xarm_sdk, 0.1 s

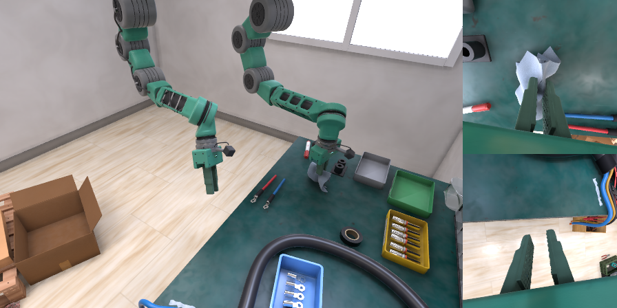R 444 59 883, 48 14 -86, 84 -34 41, 22. L 266 445 831, -8 10 -99, 64 -76 -13, 10. Base. Camera 1031 106 1439, -82 1 -57, -1 100 3
right.set_servo_cartesian([443.9, 59.2, 882.9, 154.5, -16.6, 75.7])
right.set_gripper_position(177)
left.set_servo_cartesian([265.5, 444.9, 831.0, -172.6, -0.1, 40.3])
left.set_gripper_position(82)
base.move(0.0, 0.0, 0.0)

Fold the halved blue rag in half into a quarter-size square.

right.set_servo_cartesian([444.1, 59.4, 883.1, 154.5, -16.6, 75.7])
left.set_servo_cartesian([264.7, 433.3, 828.3, -172.7, 0.0, 40.3])
left.set_gripper_position(56)
base.move(0.0, 0.1, 0.0)
